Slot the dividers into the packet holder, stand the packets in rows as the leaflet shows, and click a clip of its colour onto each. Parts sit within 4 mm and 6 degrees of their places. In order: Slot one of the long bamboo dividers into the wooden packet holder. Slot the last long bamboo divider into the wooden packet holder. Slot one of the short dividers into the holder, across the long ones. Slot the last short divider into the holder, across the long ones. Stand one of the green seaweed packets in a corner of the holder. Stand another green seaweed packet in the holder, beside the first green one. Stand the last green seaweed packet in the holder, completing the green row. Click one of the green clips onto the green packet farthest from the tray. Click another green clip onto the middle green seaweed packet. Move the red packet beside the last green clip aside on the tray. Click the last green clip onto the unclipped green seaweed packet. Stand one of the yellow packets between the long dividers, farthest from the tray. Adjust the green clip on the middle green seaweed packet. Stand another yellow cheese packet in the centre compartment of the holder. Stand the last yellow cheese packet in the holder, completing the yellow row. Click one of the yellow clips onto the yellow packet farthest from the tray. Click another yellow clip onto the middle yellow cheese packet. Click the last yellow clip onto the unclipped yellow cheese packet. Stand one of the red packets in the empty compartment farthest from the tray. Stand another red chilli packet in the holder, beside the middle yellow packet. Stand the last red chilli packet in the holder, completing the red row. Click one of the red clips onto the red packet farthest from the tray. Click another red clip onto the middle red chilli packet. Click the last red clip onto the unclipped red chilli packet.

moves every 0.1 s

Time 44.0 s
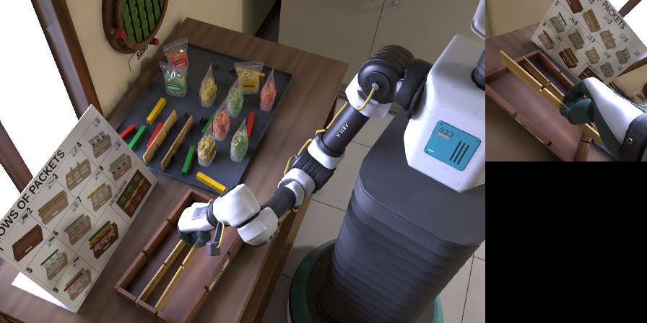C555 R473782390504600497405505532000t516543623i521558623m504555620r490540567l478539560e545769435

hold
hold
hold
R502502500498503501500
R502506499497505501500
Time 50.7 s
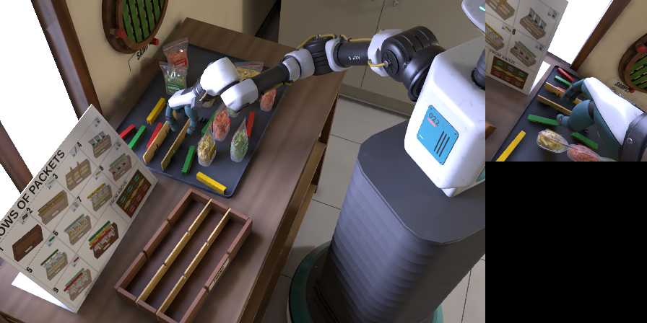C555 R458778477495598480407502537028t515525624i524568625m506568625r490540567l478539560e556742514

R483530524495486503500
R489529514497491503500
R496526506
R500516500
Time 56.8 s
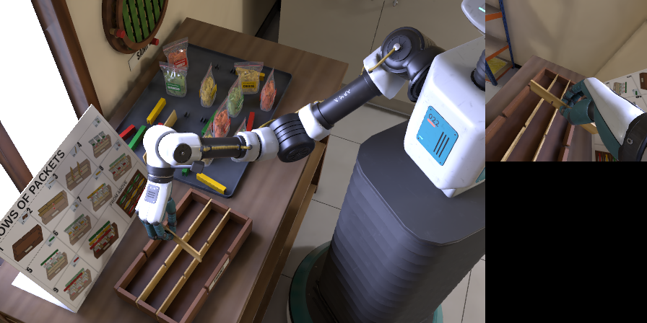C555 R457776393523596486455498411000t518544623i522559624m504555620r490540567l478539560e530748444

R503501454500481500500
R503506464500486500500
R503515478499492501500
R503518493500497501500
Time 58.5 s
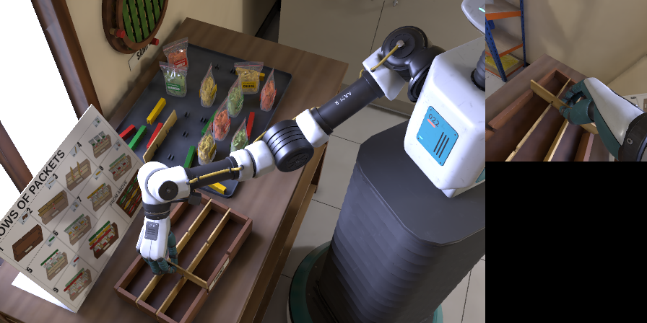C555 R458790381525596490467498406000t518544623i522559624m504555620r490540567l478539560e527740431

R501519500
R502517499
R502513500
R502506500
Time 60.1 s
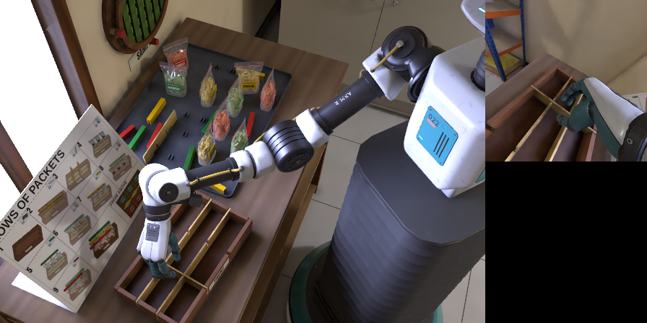C555 R457790381524596490467498406027t516526624i524569625m505568625r490540567l478539560e527740432

R501441501500501499500
R501441506500502499500
R499452523500507499500
R498466540500513500500
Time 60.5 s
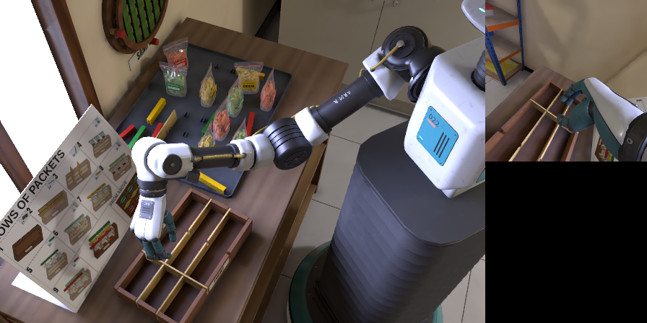C555 R457768384524596488463498407028t515526624i523568626m506568625r490540566l478539560e526740434

R497485553500518499500
R497497558500519499500m500500501
R496506559501520499500
R496507559501520500500
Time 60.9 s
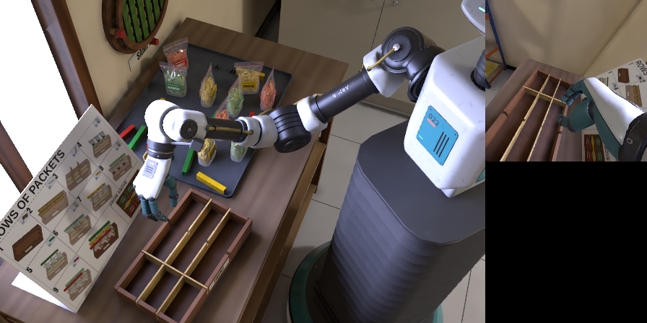C555 R456765404521596483443498418028t515526624i523568626m506569625r490540567l478539560e530749453

R496506558500520500500
R497506559500520500500
R497505559500520499500
R496506559501520499500
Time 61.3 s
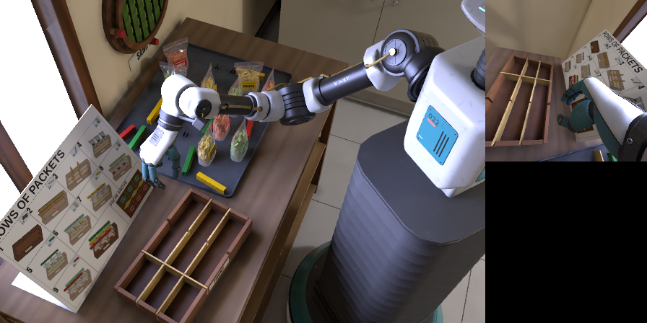C555 R453768427516596479422499437028t515526624i523568626m506568626r490540567l478539560e536752477

R496505558501520500500
R496506558501520500500
R497505558500520500500
R496506558500520500500
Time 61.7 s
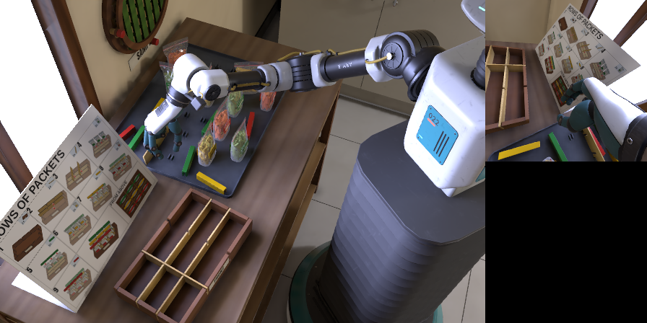C555 R451771454509596475406500465028t515526624i523568626m506568626r490540567l478539560e543746500

R497505557500519500500
R496506558501520499500
R496505558501520499500
R496506558501520500500
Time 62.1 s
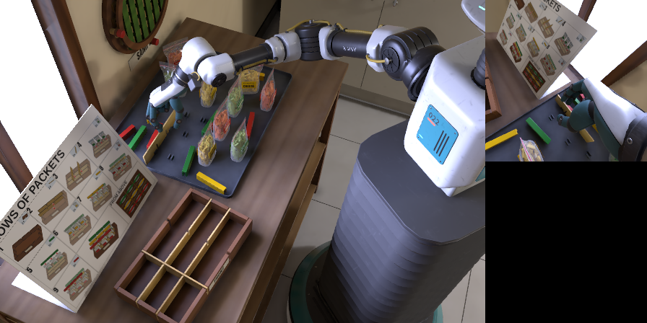C555 R449774478503596474400501492028t515526624i523568626m506568626r490540567l478539560e549733517

R496506558500520500500
R497508556500519500500
R498519546500516500500
R499530533501512500500
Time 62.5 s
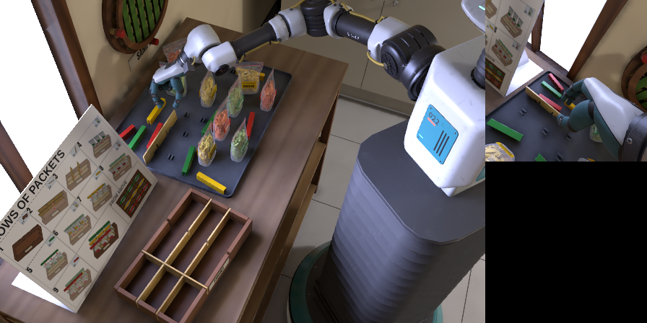C555 R447778500496596474402501517028t515526624i523568626m506568626r490540566l478539560e552721525

R500535516
R500529504501502500500
R501518499
hold
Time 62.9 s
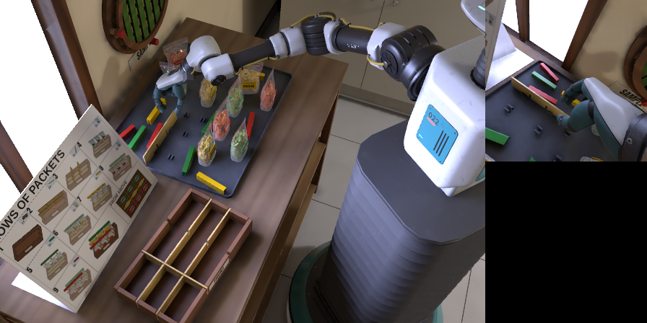C555 R446791505495596474403501523028t515526624i523568626m506568626r490540567l478539560e554733520

R501499499
hold
hold
hold
R500503499
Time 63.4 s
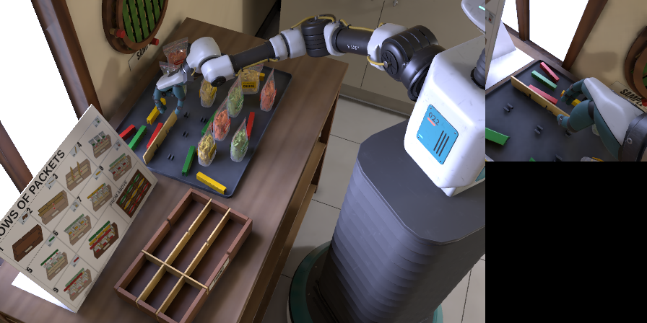C555 R446791505495597475403501523028t515526624i523568626m506568626r490540567l478539560e554734519

R498509498
R499514497
R500515497
R501514499
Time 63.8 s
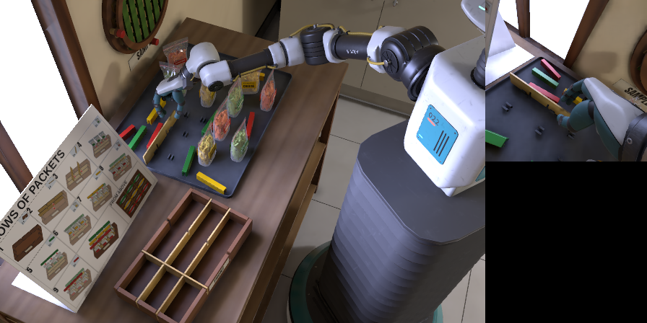C555 R446796504495597475403501523028t515526624i523568626m506568626r490540567l478539560e553739515

R501512500500501500500
R501507499
hold
hold
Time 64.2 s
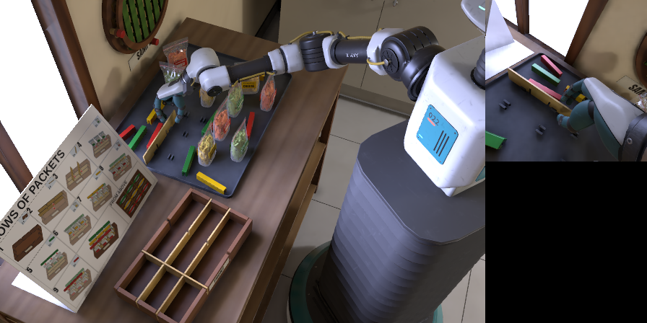C555 R446800504495597474403501524028t515526624i523568626m506568626r490540567l478539560e553742513

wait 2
Rt501507500i498496500m498495500
Rt501510500i498492498m498492497
Rt501510500i499492498m498492497
Rt501512498i500492497m499492496
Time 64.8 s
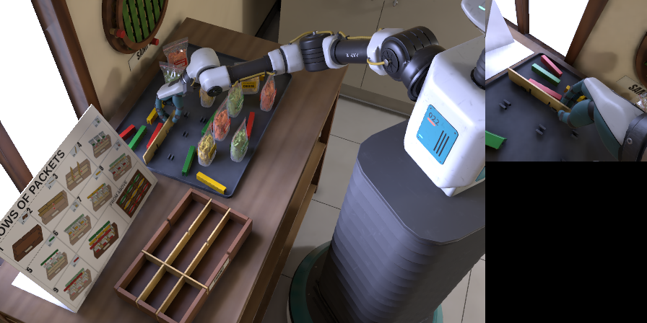C555 R446800504495597474403501524010t516535624i522560624m504560623r490540567l478539560e553742513

Rt502513497i500492497m500492496
Rt502512497i499493497m500493496
Rt502512497i499493498m501494498
Rt501514496m501494498
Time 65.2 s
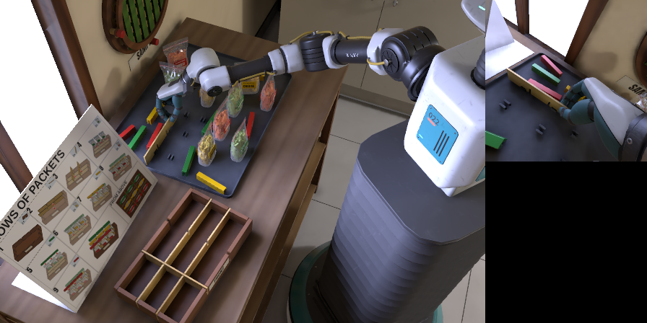C555 R446800504495597474403501524000t517542624i521557623m504555621r490540567l478539560e553742513

Rt501516494m501494497
Rt501519491m500493495
Rt501520491m500493496
Rt500520490
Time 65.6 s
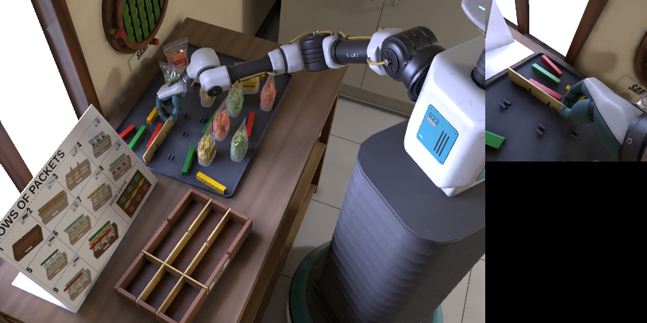C555 R446800504495597474403501524000t517543623i521558623m504555621r490540567l478539560e553742513

hold
R501492499
R501483499
R501471500
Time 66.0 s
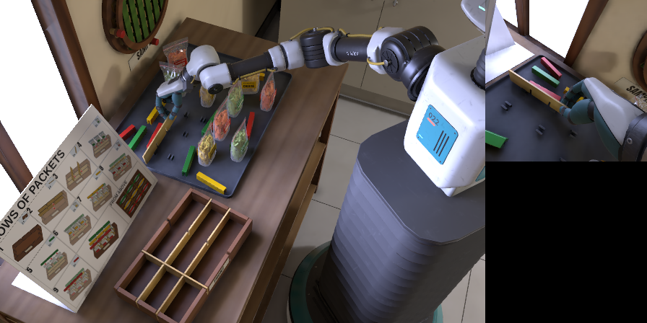C555 R446797504495597474403501524000t517543623i521558624m505555621r490540567l478539560e553740514

R501460500500499500500
R502454495500495500500
R505456486500490501500
R508466479500485501500
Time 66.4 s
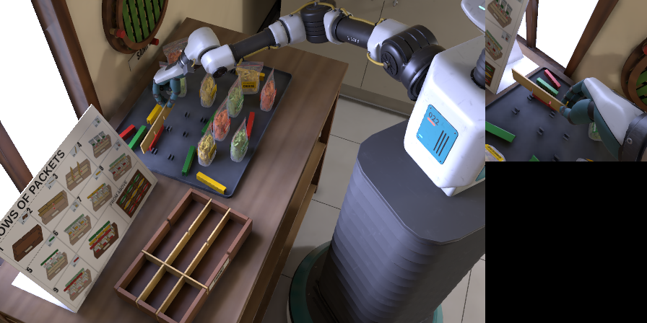C555 R447780501496597474401500515000t517544623i521559624m505555621r490540567l478539560e553725524

R510478476499482500500
R510488475499481500500
R509493474499481501500
R509494474500480501500
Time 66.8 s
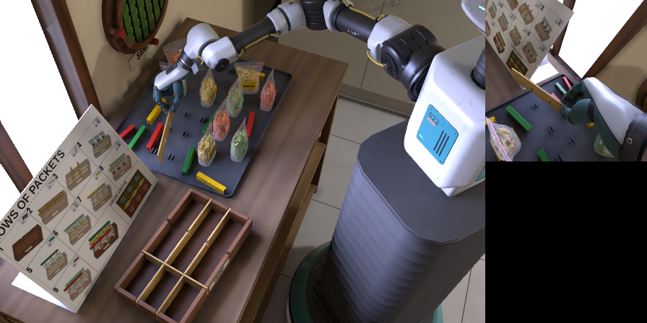C555 R450776492502596474400500492000t517544623i521559624m505555621r490540567l478539560e551716527

R510494474500480500500
R510495475500481500500
R510495474499481500500
R509495474499481501500
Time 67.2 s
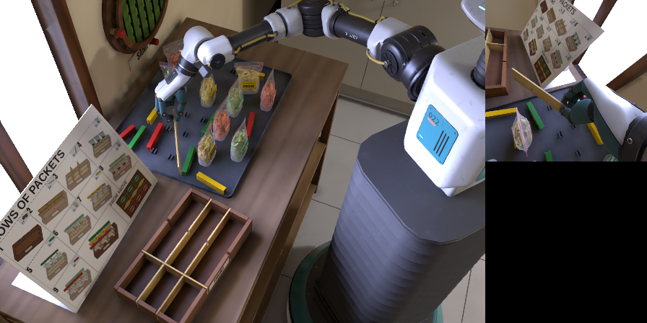C555 R454774481509596475408499462000t517544623i521559624m505555621r490540567l478539560e550720524

R509495474499480501500
R510495475500481500500
R509495474500481500500
R509495474499481500500
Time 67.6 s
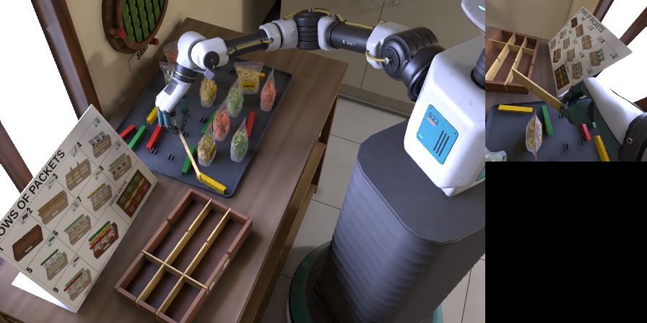C555 R458773471515596478421498439000t517544623i521559624m505555621r490540567l478539560e547727519

R509495474499481500500
R509496475499481500500
R509498476499482501500
R508504481499486500500
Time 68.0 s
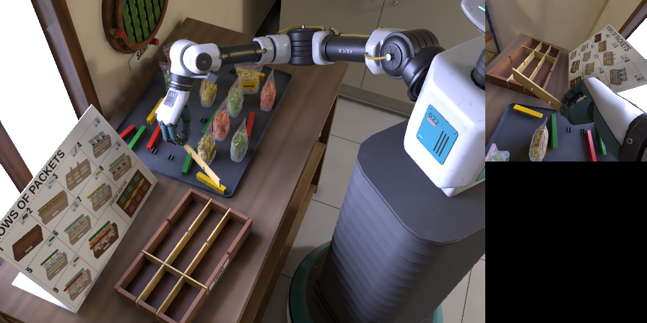C555 R461773461520596481440497420000t517544623i521559624m505555621r490540567l478539560e542735510

R505514488500491500500
R503516494
R502509498
R502501500500500500500
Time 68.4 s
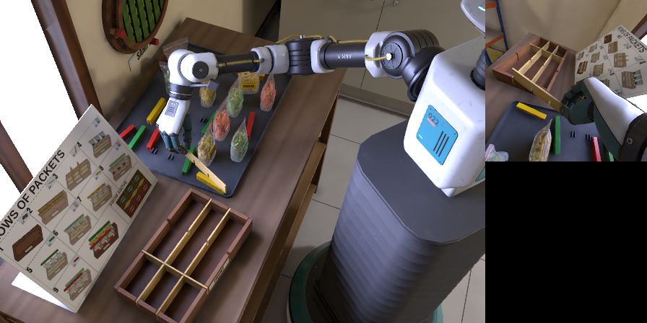C555 R462778459521596482444497417000t517544623i521559624m505555621r490540567l478539560e541739505

hold
hold
B500500501
B500500510
B500500526
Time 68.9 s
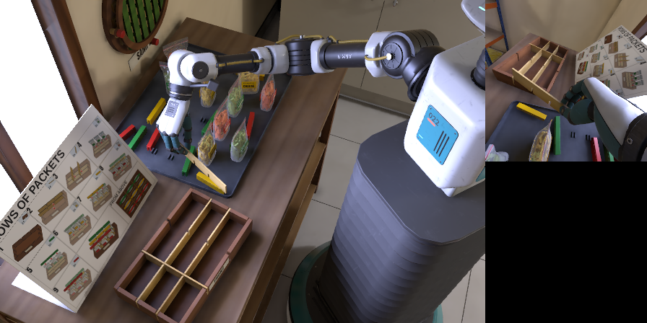C555 R462778458521596483445497417000t517544623i521559624m505555621r490540567l478539560e541739505

B500500544
B500500557
B500500565
B500500566
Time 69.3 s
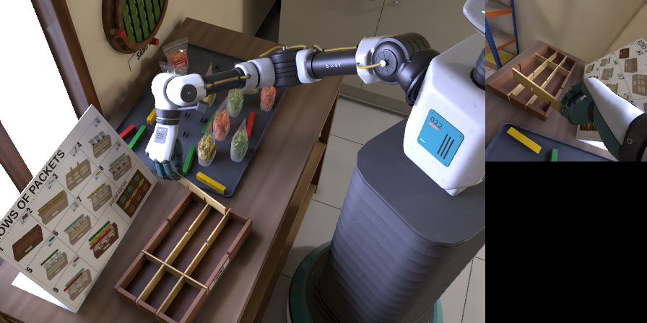C555 R457778435524596486458497409000t517544623i521559624m505555621r490540567l478539560e529739493

R501498499 B500500561
B500501547
B500501531
hold
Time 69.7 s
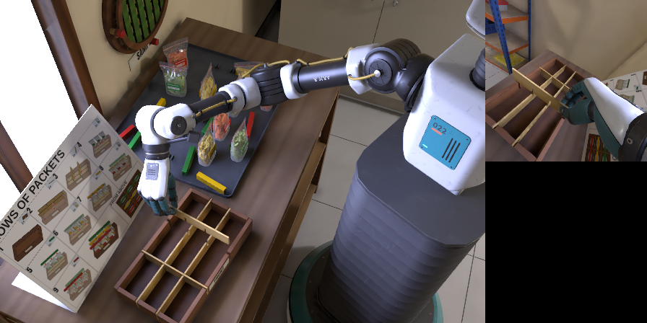C555 R457778413525596489470497405000t517544623i521559624m505555621r490540567l478539560e519739479

hold
hold
hold
hold
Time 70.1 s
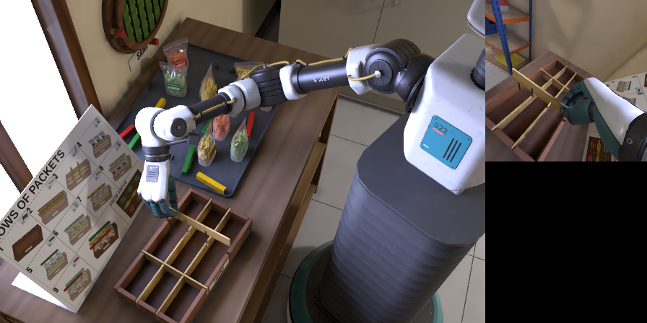C555 R457778412525596490471497404000t517544623i521559624m505555621r490540567l478539560e519739479

hold
R502504499498501500500
R502510500497501500500
R502514500496501499500
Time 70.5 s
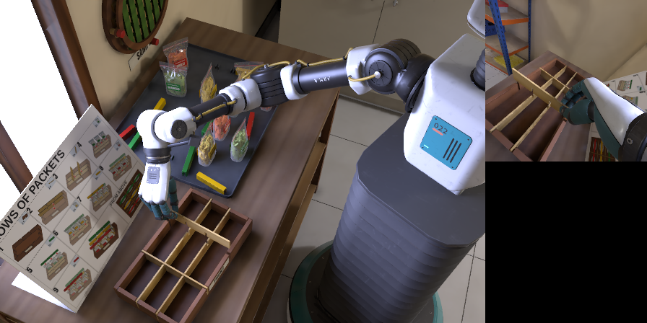C555 R457780411526596487470495405000t517544623i521559624m505555621r490540567l478539560e520740480

R502514499496501500500
R502513499
R502511500499501500500
R501511500
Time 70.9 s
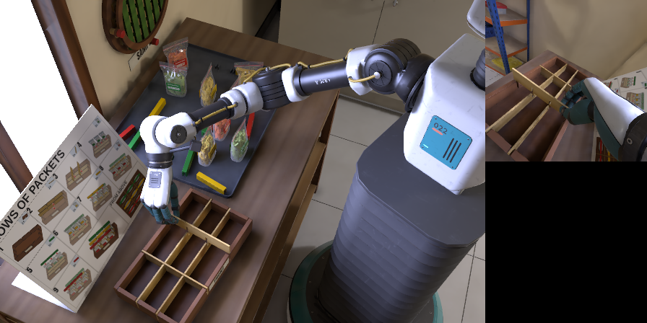C555 R457786411526595483469492405000t517544623i521559624m505555621r490540567l478539560e521742479

R501513500
R501517499
R501519499
R502518499
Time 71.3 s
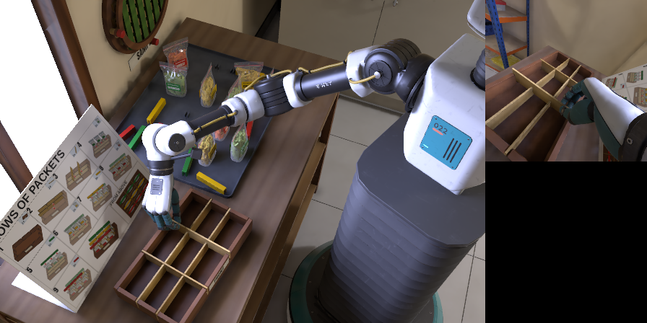C555 R457793411526595483469492405000t517544623i521559624m505555621r490540567l478539560e522745476

R501513500
R502507500
hold
hold
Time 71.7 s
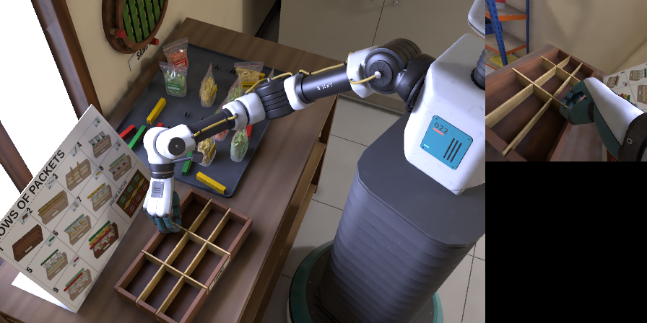C555 R457797411526595483469491405000t517544623i521559624m505555620r490540567l478539560e523746475

hold
Rt500514494i500494498m500495498
Rt500505498i500498499m500498499
Rt500499500i500501500m500501500
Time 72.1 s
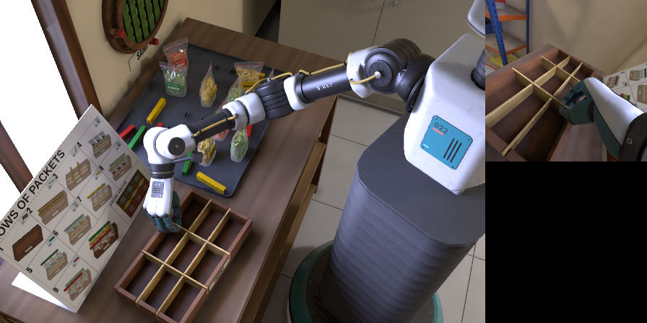C555 R457797411526595483469491405000t518543623i522559624m504555621r490540567l478539560e523746475

Rt500497500i500503500m500503500
Rt500495500i500505500m500505500
R501499500t498483501i501513501m500514503
Rt498484501i501510501m501512504
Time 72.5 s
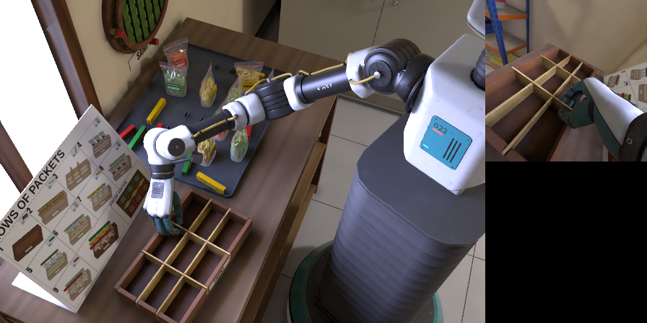C555 R457797411526595483469492405020t516532624i522569624m504565622r490540567l478539560e523747475

Ri501503501m502506503
Ri501498501m501501502
Rm501500501
Ri501500500
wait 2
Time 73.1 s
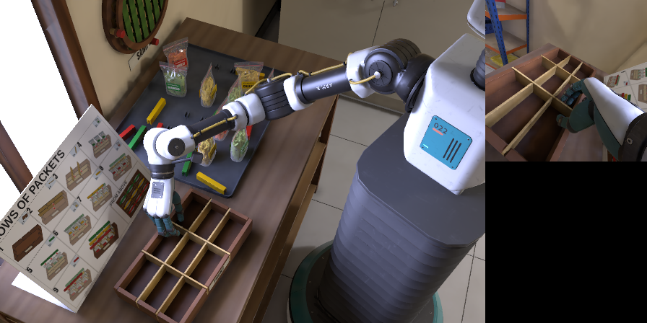C555 R457797411526595483469492405030t515525624i524569625m506569625r490540567l478539560e523747475

hold
R501496500
R501486500
R502474500
R507465498501505501500
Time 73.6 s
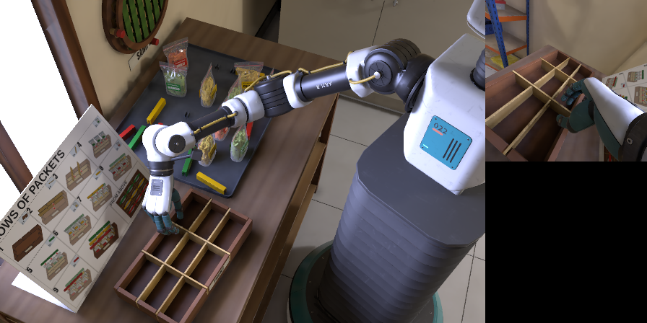C555 R457793411526595483469492405030t515525624i524570625m506569625r490540567l478539560e522745477

R514465495501510500500
R521472492501515500500
R524481491501519500500
R526486490502520500500
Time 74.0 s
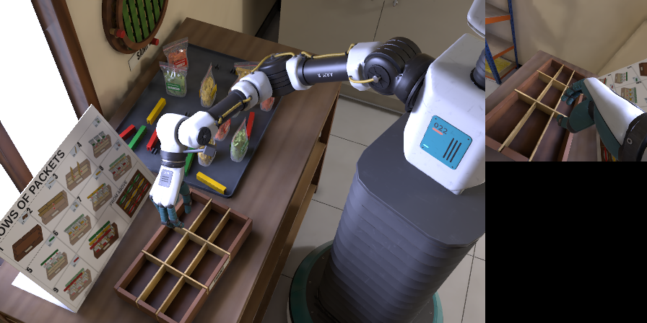C555 R464782409522596481451494413030t515525624i524570625m506569625r490540567l478539560e526739491

R527487489502520499500
R526487488501520499500
R526488488501520499500
R526488488502520499500
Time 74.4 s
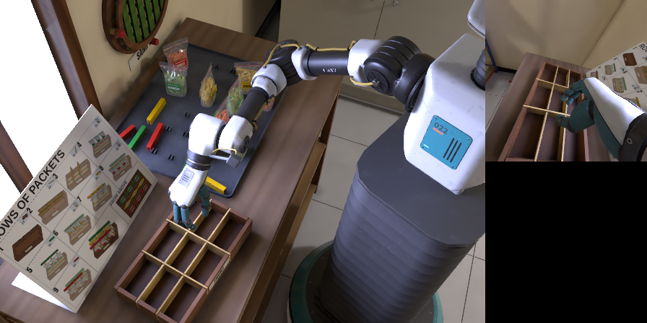C555 R474777404516596478429496429030t515525624i524570625m506569625r490540567l478539560e531738497

R525488488502520499500
R523487489502519499500
R522488490502518499500
R518490491501515499500
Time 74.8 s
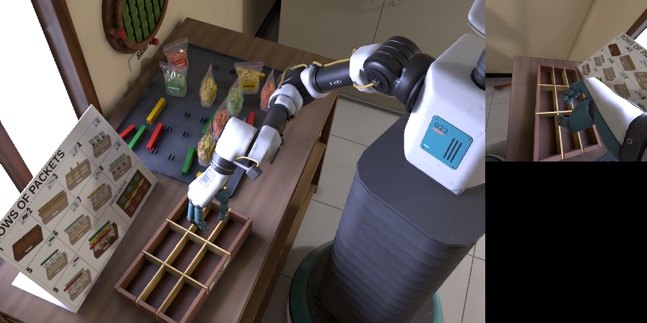C555 R483772400511596476413498451030t515525624i524570625m506569625r490540567l478539560e540753488

R514493493501511499500
R508496496501506500500
R504498498501502500500
hold
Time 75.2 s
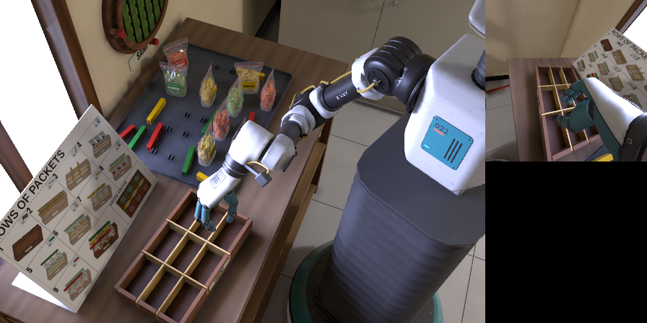C555 R487771399509597475408498461030t516525624i524570625m506569625r490540567l478539560e546762479

hold
hold
hold
R501499497
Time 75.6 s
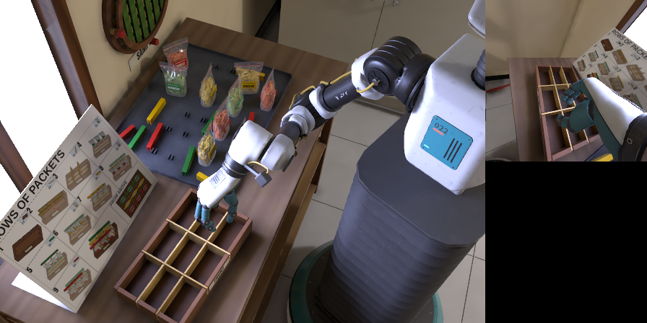C555 R487771399509597476408499460030t516525624i524570625m506569625r490540567l478539560e546762479

R501500497
hold
hold
hold
B500500498
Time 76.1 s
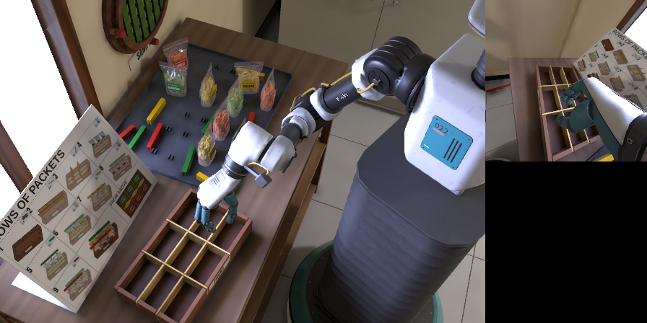C555 R487771398509597476408499460030t516525624i524570625m506569625r490540567l478539560e547763477

B500500489
B500500476
B500500462
B500500450
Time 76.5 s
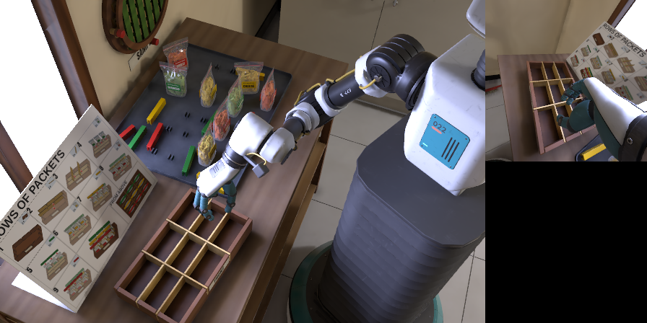C555 R485771408507597475405499468030t516525624i524570625m506569625r490540567l478539560e551763481

B500499439
B500499430
B500500424
B500500422
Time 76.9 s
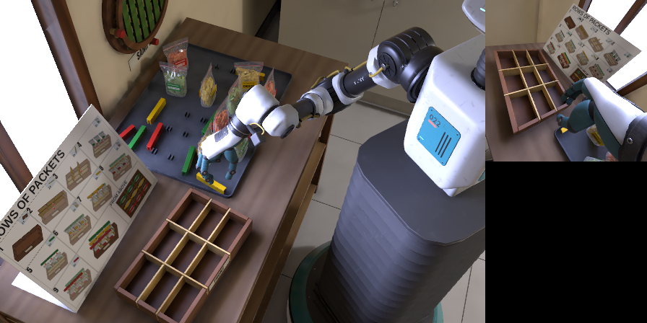C555 R486771435502597474401499487030t516525624i524570625m506569625r490540567l478539560e564763493

B500500421
R500498498 B500499423
B500500428
B501500435
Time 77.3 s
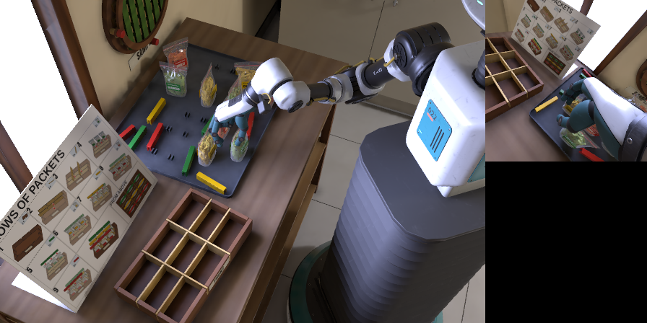C555 R492771462496597474400499509030t516525624i524570625m506569625r490540567l478539560e581763502

B501500444
B500499456
B500500468
B500500483
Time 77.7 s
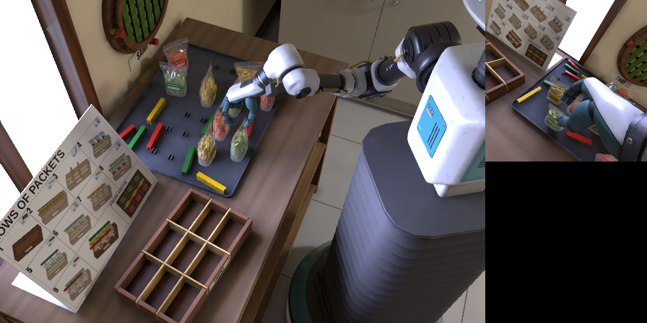C555 R498771476493597475402499520030t516525624i524570625m506569625r490540567l478539560e592763506

R500499498
hold
hold
hold
hold
